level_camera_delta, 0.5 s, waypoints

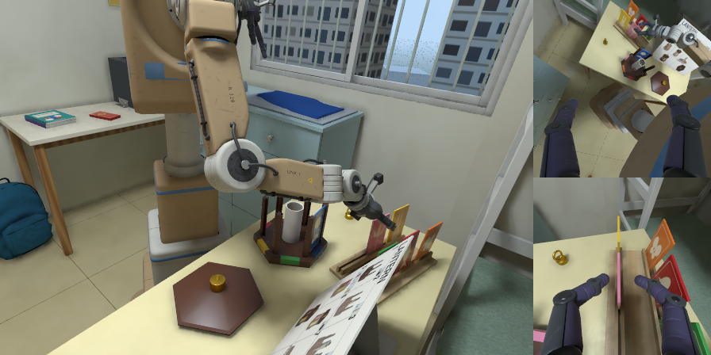R 347 462 692, 66 64 39, 54 -5 -84, 36, tips 0 -27 146, 0 26 146. L -18 76 1057, 30 87 -39, -24 -33 -91, 126, tips 0 75 146, 0 -74 147. Base. Camera 597, 3 45 89, 100 -7 0

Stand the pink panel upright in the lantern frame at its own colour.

R499500499500500500491t500504500i500496500 B500500500
